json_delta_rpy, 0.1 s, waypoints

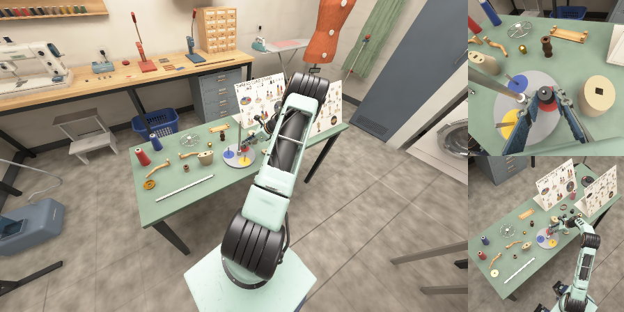R 490 -388 60, 55 32 -77, 50 -86 0, 34. Base. Camera -17 87 704, 53 -41 -74, -61 -79 0

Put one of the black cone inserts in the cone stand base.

{"arm": {"position": {"x": 0.0, "y": 0.0, "z": -16.0}, "rotation": {"roll": -0.4, "pitch": 0.3, "yaw": -0.1}, "grip": 0.00}, "base": {"forward": 0.2, "left": -0.2, "turn_left": 0.0}}
